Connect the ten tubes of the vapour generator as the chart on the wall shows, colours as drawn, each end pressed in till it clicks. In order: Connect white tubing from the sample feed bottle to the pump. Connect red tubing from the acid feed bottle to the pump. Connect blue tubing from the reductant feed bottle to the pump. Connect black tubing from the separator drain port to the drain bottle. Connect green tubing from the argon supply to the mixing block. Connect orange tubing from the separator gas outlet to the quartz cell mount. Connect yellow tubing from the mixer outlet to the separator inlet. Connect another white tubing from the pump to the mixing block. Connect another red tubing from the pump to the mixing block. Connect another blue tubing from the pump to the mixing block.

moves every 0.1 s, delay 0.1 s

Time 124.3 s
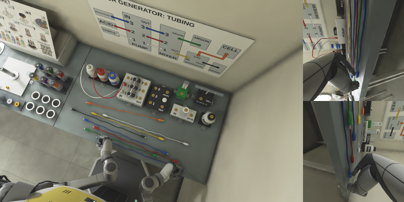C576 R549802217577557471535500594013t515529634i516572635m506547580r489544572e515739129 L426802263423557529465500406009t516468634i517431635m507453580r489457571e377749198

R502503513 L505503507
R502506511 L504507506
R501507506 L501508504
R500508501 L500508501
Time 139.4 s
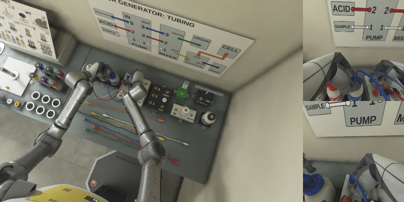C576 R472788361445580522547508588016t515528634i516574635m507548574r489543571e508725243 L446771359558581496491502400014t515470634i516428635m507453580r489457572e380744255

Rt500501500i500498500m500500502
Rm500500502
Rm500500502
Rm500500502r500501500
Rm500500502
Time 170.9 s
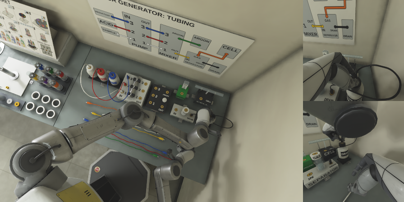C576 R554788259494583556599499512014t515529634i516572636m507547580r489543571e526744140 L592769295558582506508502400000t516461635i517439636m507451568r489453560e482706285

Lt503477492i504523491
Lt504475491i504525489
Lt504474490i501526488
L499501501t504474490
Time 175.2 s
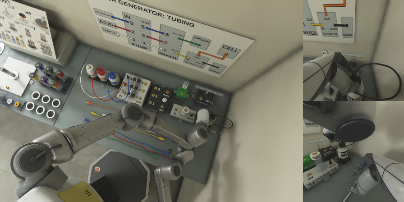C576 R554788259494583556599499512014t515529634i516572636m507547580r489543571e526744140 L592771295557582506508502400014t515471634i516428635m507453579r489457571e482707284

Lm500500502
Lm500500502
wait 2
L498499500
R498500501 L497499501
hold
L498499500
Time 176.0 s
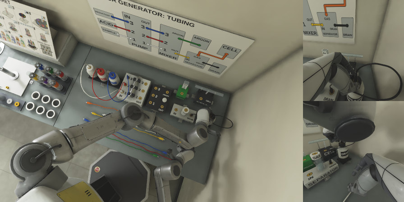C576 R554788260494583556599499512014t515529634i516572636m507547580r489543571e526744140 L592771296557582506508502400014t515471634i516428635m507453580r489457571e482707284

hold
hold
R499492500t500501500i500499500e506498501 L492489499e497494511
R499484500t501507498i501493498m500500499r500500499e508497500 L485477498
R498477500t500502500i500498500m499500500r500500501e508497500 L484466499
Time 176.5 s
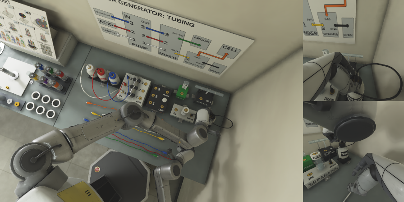C576 R554786260494583556599499512013t515530634i516572636m507547580r489543571e527743140 L590768295557582506508502400014t515471634i516428635m507453580r489457571e480705290

R498474500t500504499i500496499r499500500e507497501 L488460499
R499476500t500510497i501490497m500500498r500500498e507496502 L493459499
R499480500t500499500i500500501m500500501r500500499e506497503 L498465499
R500488499t499501500i500499500m500499500 L500479499
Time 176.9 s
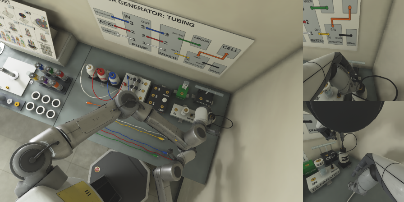C576 R554776260494583556599499512001t517538632i517563633m507547579r489543570e530742140 L586753295558581506508502400014t515471634i516428635m507453580r489457571e478699298

Rt500506498i501494498m500500498r500501498
Rt499497501i499503500m500500501r500500501
Rm500500501
hold
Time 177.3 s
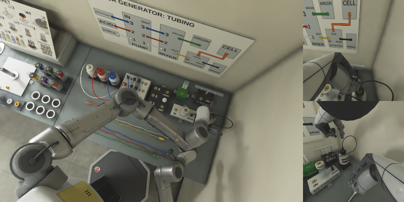C576 R554774260494583556599499512001t517538633i517564634m507547579r489544570e530742140 L587749295557582506508502400014t515471634i516428635m507453580r489457571e478699298

R497501498499499498500
R495506493495497495500e494503499
R491513486489494490500e487506497
R487519479483490484500e481508494
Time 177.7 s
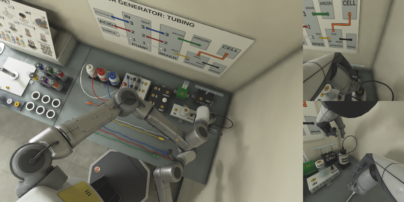C576 R553776257497586551599495515008t516533634i516568635m507547580r489543571e527743139 L586750295557582506508502400014t515471634i516428635m507453580r489457571e478699298

R483523473478486480500e474509491
R479524467473484477500e468510489
R476523463469483475500e465510488
R474520460466482475500e462509488
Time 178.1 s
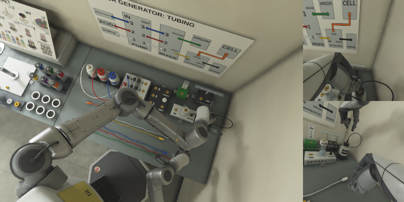C576 R547786243518596520588475541009t516533634i516568635m507547580r489543571e514747134 L586749295557582506508502400014t515471634i516428635m507453580r489457571e478699298

R473515459464482476500e461507488
R472510461463483477500e461505489
R473504464465485479500e463503491
R475500469468487482500e467501492
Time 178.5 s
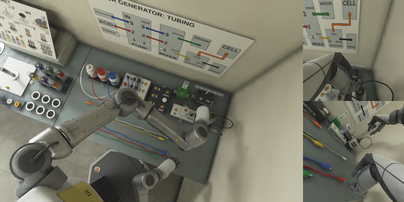C576 R537792224552583480563479575009t516533634i516568635m507547580r489543571e497749128 L586749295557582506508502400014t515471634i516428635m507453580r489457571e478699298

R478497475473489486500e473500494
R483496482479492489500e479500496
R489497489486495493500e486500498 L499499500
R494498494493498497500
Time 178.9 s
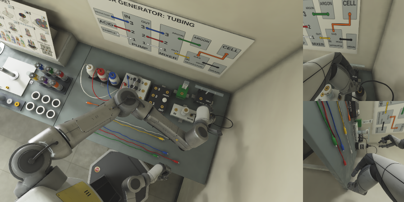C576 R529790214571560463548498588009t516533634i516568635m507547580r489543571e487749125 L586749295557582506508502400014t515471634i516428635m507453580r489457571e478699298

hold
R499499500
hold
hold
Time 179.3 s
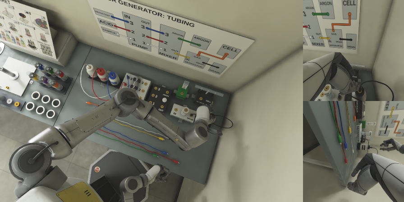C576 R529789213572557461547500588009t516533634i516568635m507547580r489543571e487749125 L586749295557582506508502400014t515471634i516428635m507453580r489457571e478698298

L498499499
L497501496501502501500
L496505491501506502500e496509498
L494508484502510503500e491517496
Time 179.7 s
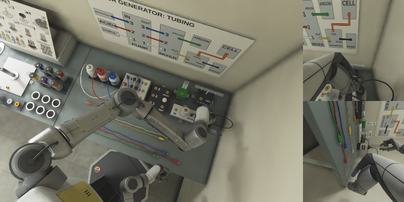C576 R529789213572558461547500588009t516533634i516568635m507547580r489543571e487749125 L586751293556583505504503400014t515471634i516428635m507453580r489457571e477700298

L490511478503513505500e487522494
L487512474504516505500e483526493
L484512471506519505500e478530492
L481511469508522505500e474534490
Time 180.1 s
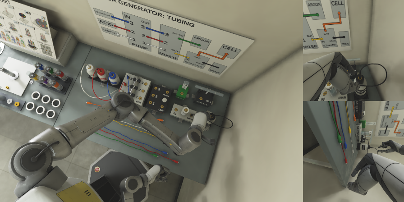C576 R529789213572558461547500588009t516533634i516568635m507547580r489543571e487749125 L580756282550587498480509402014t515471634i516428635m507453580r489457571e470711295

L477508469510523504500e469537487
L472504472513523503500e463540483
L466501478517522504500e458542479
L457502486519518505500e452541475
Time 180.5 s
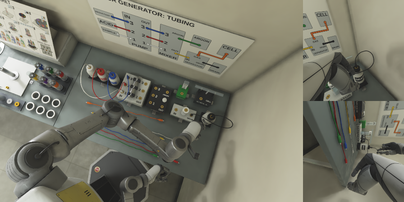C576 R529789213572558461547500588009t516533634i516568635m507547580r489543571e487749125 L569758271542591499448524418014t515471634i516428635m507453580r489457571e454728288

L448504494520513506500e447539472
L438506501522508509500e443536468
L430507507522503512500e440532464
L423505511521500515500e439526461
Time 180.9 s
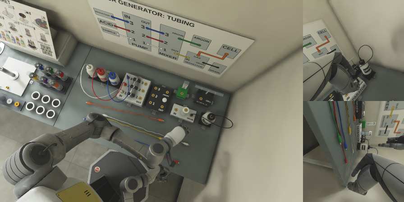C576 R528789213572558461547500588009t516533634i516568635m507547580r489543571e487749125 L543761271531592523433538436014t515471634i516428635m507453580r489457571e430743275

L417504513520497518500e438520459
L412503512519493520500e440514457
L408501511517491522500e442509456
L407498508514490524500e445503457
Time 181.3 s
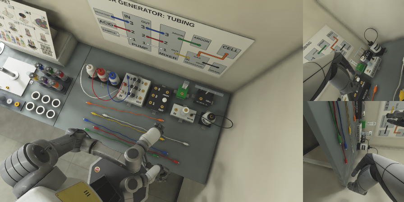C576 R528789213572557461547500588009t516533634i516568635m507547580r489543571e487749125 L504761278502588548427535441014t515471634i516428635m507453580r489457571e403750257

L409494505511489525500e450498458
L414491502509489524500e455494460
L420488499508490523500e459492463
L428486497506491522500e465490466
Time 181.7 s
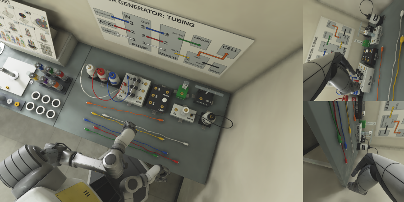C576 R528789213572557461547500588009t516533634i516568635m507547580r489543571e487749125 L466757279467575557427518435014t515471634i516428635m507453580r489457571e382747240

L436486496505491520500e471489470
L446487495503492517500e477490475
L458488495502494514500e483492480
L470490495502495511500e489493485
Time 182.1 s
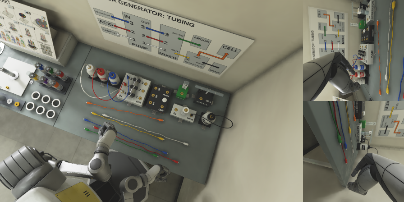C576 R528789213572557461547500588009t516533634i516568635m507547580r489543571e487750125 L441751278445561556431503428014t515471634i516428635m507453580r489457571e370743230

L482494496501496507500e495496491
L493497498e499499496
hold
L500500500
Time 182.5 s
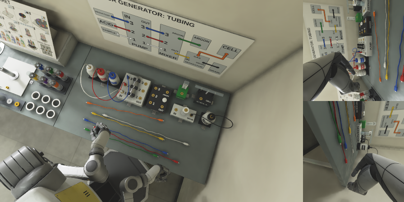C576 R528789213572557461547500588009t516533634i516568635m507547580r489543571e487749125 L436749277439558555433500426014t515471634i516428635m507453580r489457571e369741227

hold
hold
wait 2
L501500499
hold
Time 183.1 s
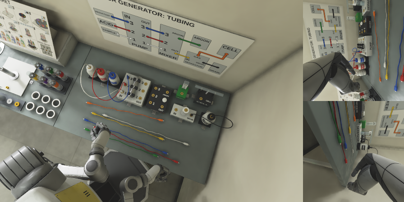C576 R528789213572557461547500588009t516533634i516568635m507547580r489543571e487749125 L436749277439557554433500426014t515471634i516428635m507453580r489457571e369742227

hold
hold
B499501507
B498504522
B496507539
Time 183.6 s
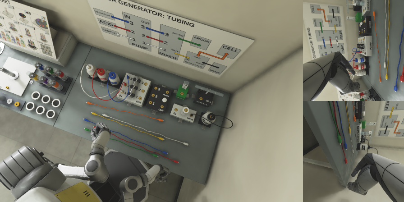C576 R528789214573558462546500589009t516533634i516568635m507547580r489543571e488749127 L435749277438557554434500424014t515471634i516428635m507453580r489457571e367742225

B494509553
B493510560
B493510559
B494509550
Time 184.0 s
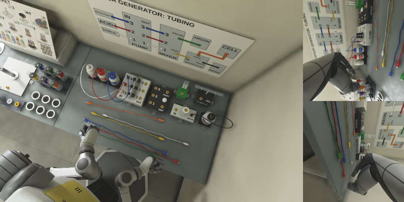C576 R516789230578557474531500595009t516533634i516568635m507547580r489543571e491749138 L415749277430558543447500415014t515471634i516428635m507453580r489457571e356742215

B496506535
B498502516
hold
hold
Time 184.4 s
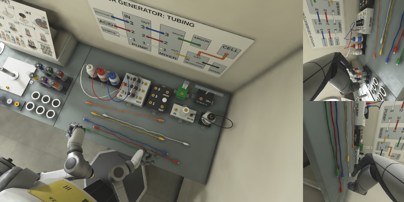C576 R509789238580557481523500597009t516533634i516568635m507547580r489543571e492749142 L404749275427558537455500411014t515471634i516428635m507453580r489457571e352742210

hold
hold
hold
R499502500 L499516500e499496485
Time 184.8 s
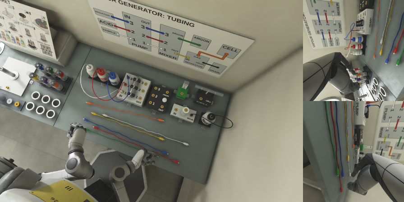C576 R510789237580557481523500597009t516533634i516568635m507547580r489543571e492749142 L405749275427557537455500411014t515471634i516428635m507453580r489457571e352742210

R500504499 L500532500e496493481
R501505499 L501542499
R501506499 L500547499
R500506500 L500550500
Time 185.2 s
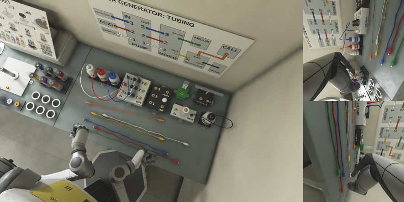C576 R510791237580557481523500597009t516533634i516568635m507547580r489543571e492749142 L405764275427557537455500411014t515471634i516428635m507453580r489457571e350739205

R500506500 L500549500e496500506
R500506500 L500546500
R500506500 L500544500500501499500
R500505500 L500538499
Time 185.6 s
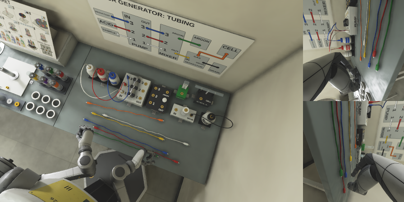C576 R510794237580557481523500597009t516533634i516568635m507547580r489543571e492749143 L405785276427557537455500411014t515471634i516428635m507453580r489457571e350740207

R501504500 L500530499
L500517499
R500500499
hold
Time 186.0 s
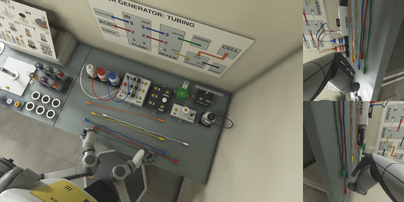C576 R510795238580557481523500597009t516533634i516568635m507547580r489543571e492749143 L405796275427557538454500411014t515471634i516428635m507453580r489457571e352741208

L500499500
hold
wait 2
R501500500
hold
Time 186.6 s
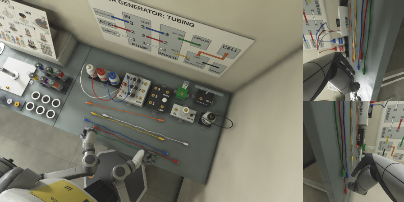C576 R510796237580557481523500597009t516533634i516568635m507547580r489543571e493749143 L405796276427557538454500411014t515471634i516428635m507453580r489457571e351741208

hold
hold
R501510499 L501510499
R501520500500499500500 L502520499
R501518500 L502517500
